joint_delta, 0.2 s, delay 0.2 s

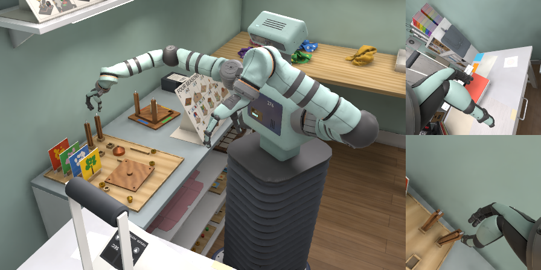R joints 66 84 -72 65 -133 71 -134, 525 -637 185, 0 0 -100, 51 -86 0, 30, tips 13 18 105, 20 60 105, 6 61 105. L joints 114 80 -65 97 131 -113 82, 470 260 512, 0 0 -100, -100 0 0, 81, tips 13 10 103, 18 -89 104, 3 -90 105. Torso joints 307. Base. Camera 950 887 1036, -46 -69 -55, -83 55 0

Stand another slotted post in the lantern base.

R467483501491504457523499t500500500i500500500m500500501 B500500500
